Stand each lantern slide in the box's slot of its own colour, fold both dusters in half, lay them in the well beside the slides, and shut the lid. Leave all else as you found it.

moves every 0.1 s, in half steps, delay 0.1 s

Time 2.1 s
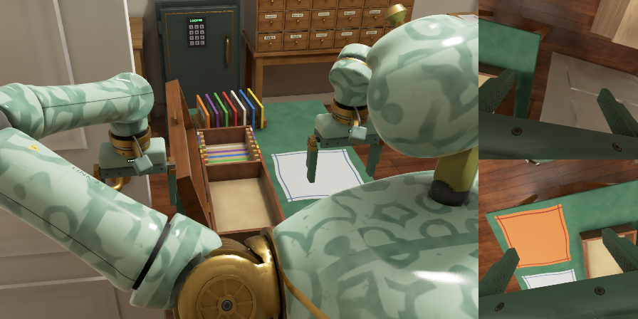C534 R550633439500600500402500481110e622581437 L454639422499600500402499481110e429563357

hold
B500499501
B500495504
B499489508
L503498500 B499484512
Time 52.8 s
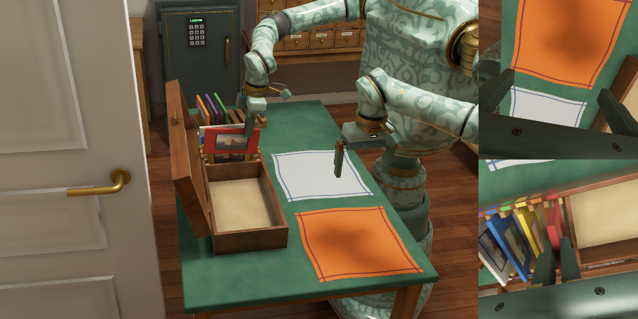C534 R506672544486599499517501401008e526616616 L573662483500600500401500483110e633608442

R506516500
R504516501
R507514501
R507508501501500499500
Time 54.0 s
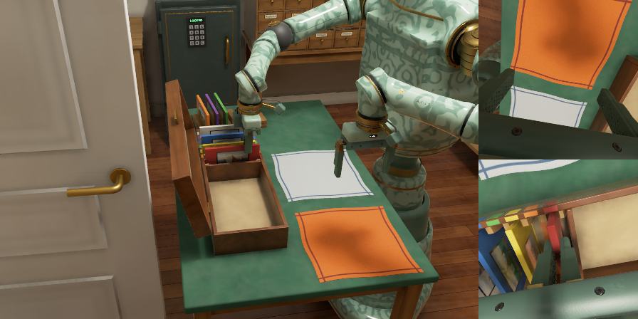C534 R505688544497600500518501402008e529624612 L573662483500600500401500483110e633608442

R497522500
hold
hold
R499502501500500500511
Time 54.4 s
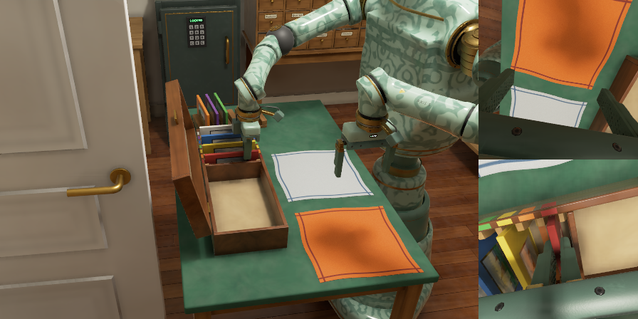C534 R505691544497600500517500402008e530625611 L573662483500600500401500483110e633608442

hold
hold
R500496500
R500484500
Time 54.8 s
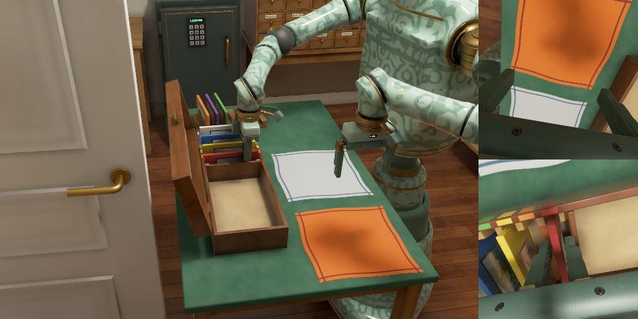C534 R505691544497600500517500402019e530625611 L573662483500600500401500483110e633608442

R500468500
R500442506500498500500
R497424519500490500500
R485434552500472500500
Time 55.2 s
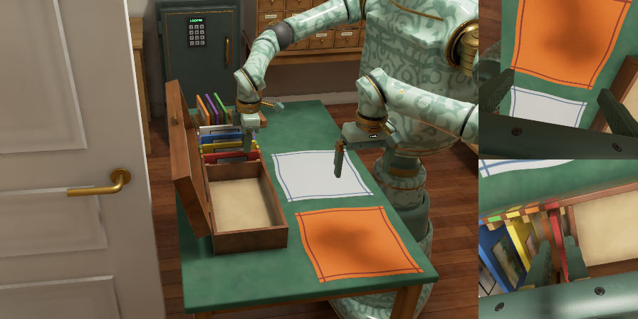C534 R505682545497600500519500402019e529622613 L573662483500600500401500483110e633608442

R476456586500454500500
R470478608500442500500
R469492615501436499500
R467500616501436499500
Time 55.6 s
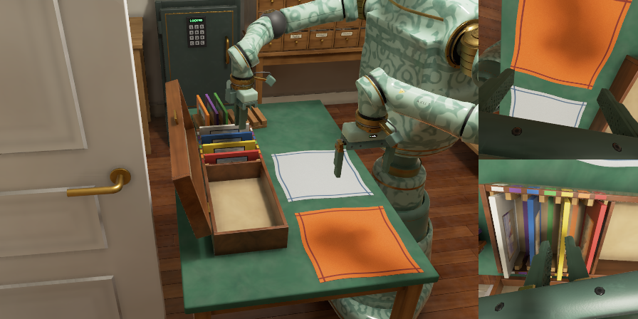C534 R498674566497600498556500417019e525618634 L573662483500600500401500483110e633608442

R467500616500436500503
R469500618500436500500
R469498618500436500500
R467498616500436500500
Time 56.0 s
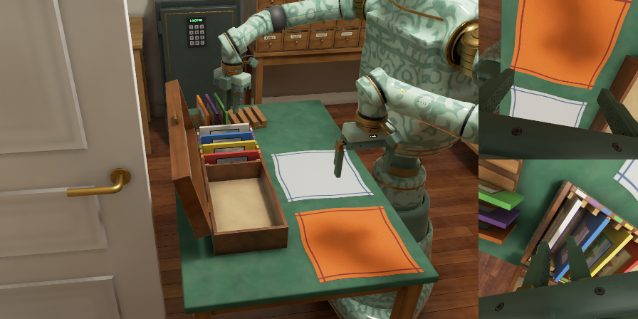C534 R491674591498600497588500452022e529620654 L573662483500600500401500483110e633608442

R469498615501438501500
R469498615501436501500
R469498612500436500500
R470500610500438500500
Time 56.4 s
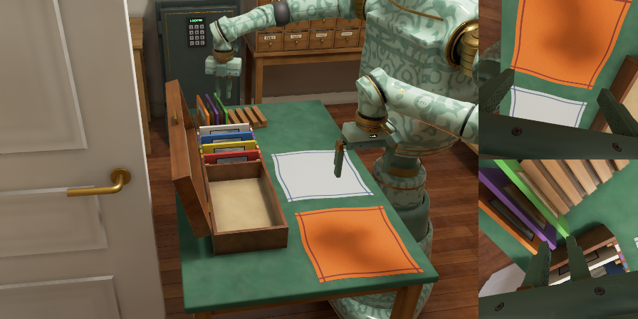C534 R484673615500600496600500496022e535619668 L573662483500600500401500483110e633608442

R472498605501442501500
R480498576501458501500
R488498549501472501500
R494500524
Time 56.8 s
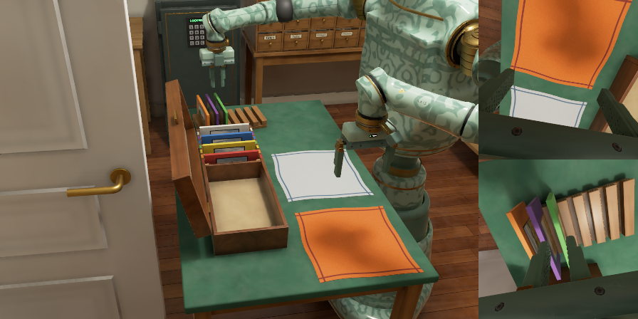C534 R480673632501600496596500528022e538619675 L573662483500600500401500483110e633608442

hold
R500500500500500500500
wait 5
R501498499
hold
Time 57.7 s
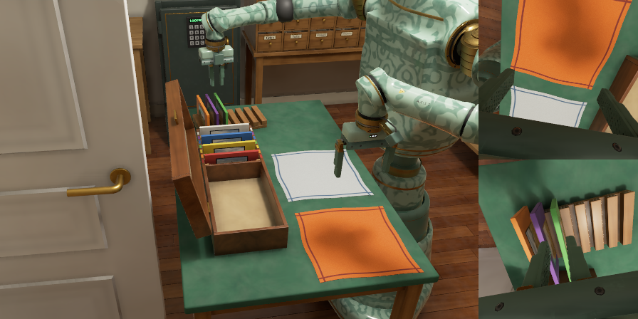C534 R479673632501600496595500530022e539619675 L573662483500600500401500483110e633608442

hold
hold
R500510500
R500524500501498499500
R501542501
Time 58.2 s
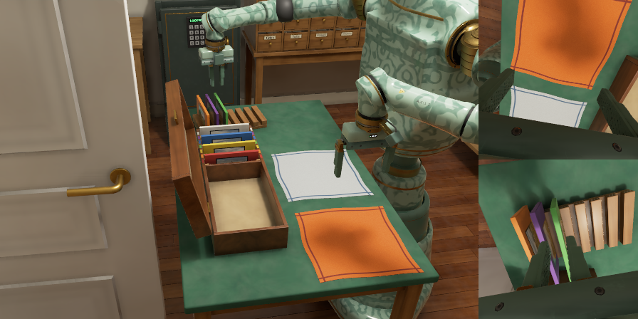C534 R479675632501600497595500530022e538620674 L573662483500600500401500483110e633608442

R501554501503500500500
R501554501
R501550501
R501536501
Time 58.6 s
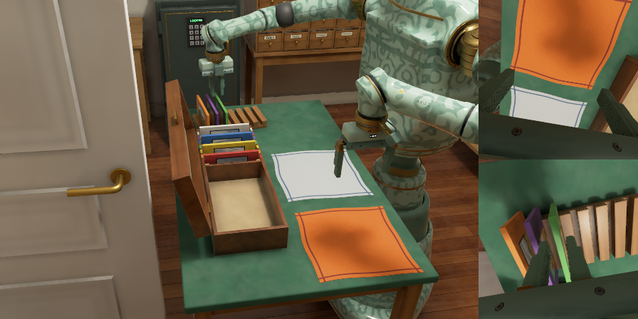C534 R479685632502600498595499531022e539624672 L573662483500600500401500483110e633608442

R500522500
R501510499
R500502500500500500478
hold
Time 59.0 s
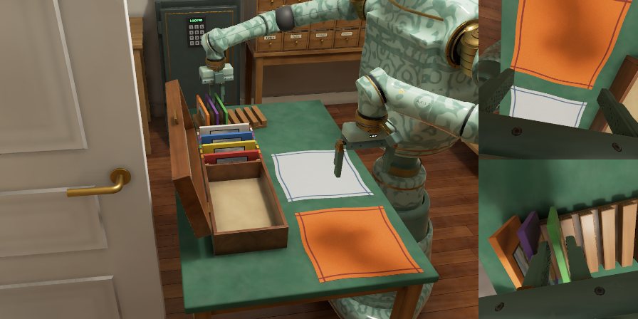C534 R479690632502600498595499531019e539626672 L573662483500600500401500483110e633608442

hold
hold
R503496500
R503484500
R500466500
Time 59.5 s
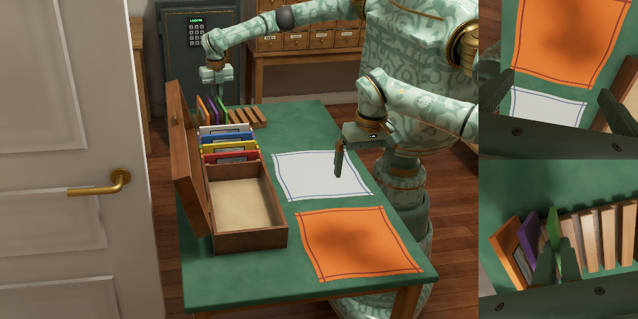C534 R479689633502600498595499531008e539625672 L573662483500600500401500483110e633608442

R500438500
R501412499
R504400496499502499500
R506404487499510499500
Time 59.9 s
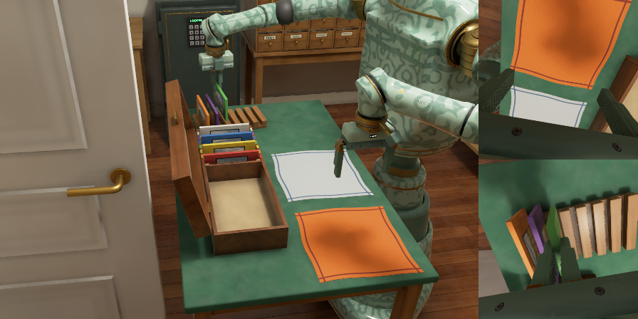C534 R480672632501600498595499530008e538619674 L573662483500600500401500483110e633608442

R514432461499528499500
R522466434497546500500
R527488417496556499500
R529498415496560499500
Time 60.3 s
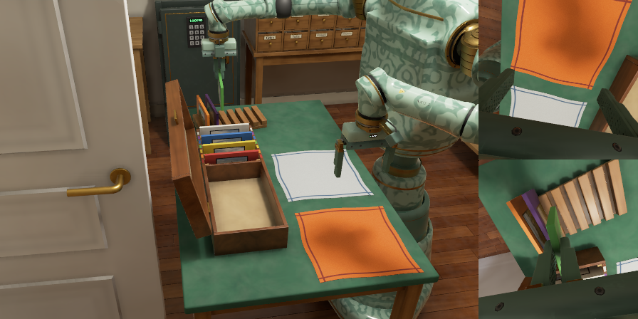C534 R484663620500600496600500501008e536615672 L573662483500600500401500483110e633608442

R530502414494562500500
R530500414496562502500
R530500414496562502500
R528500412496562502500
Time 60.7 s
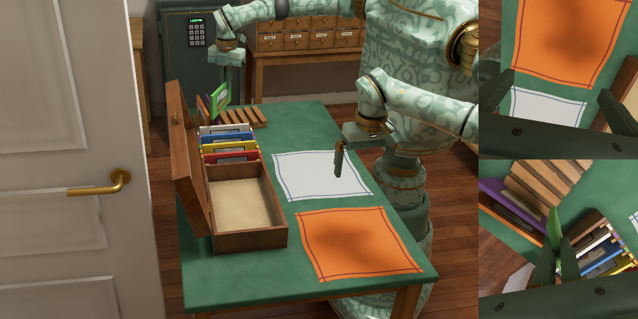C534 R490664602497600494590501457008e532614665 L573662483500600500401500483110e633608442

R528502412496562502500
R530500414496562502500
R530500414496562504500
R530500414496564504500
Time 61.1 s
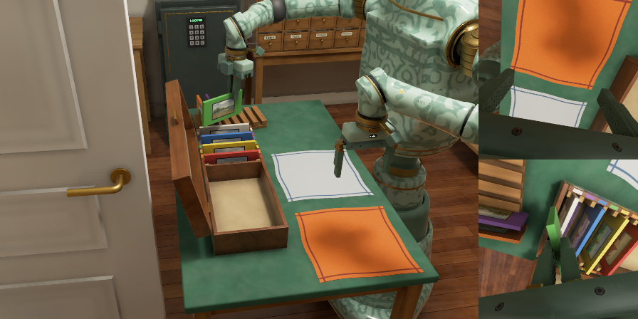C534 R496664583492600495562501421008e527613653 L573662483500600500401500483110e633608442

R530502416497562503500e483498430
R529506421497558503500
R521520438499546504500
R514532458497532503500
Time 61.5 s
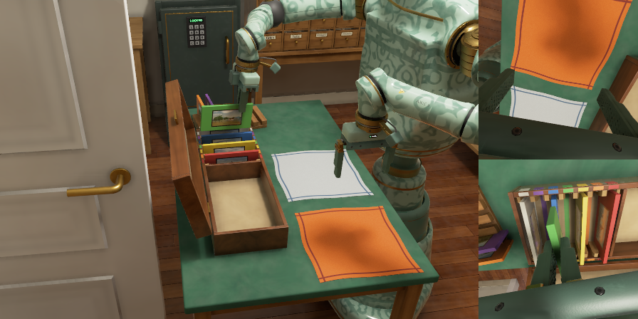C534 R501667567487599498525501403008e524613638 L573662483500600500401500483110e633609442

R509534481499516501500
R504524496500506500500
R501510501
R501502501
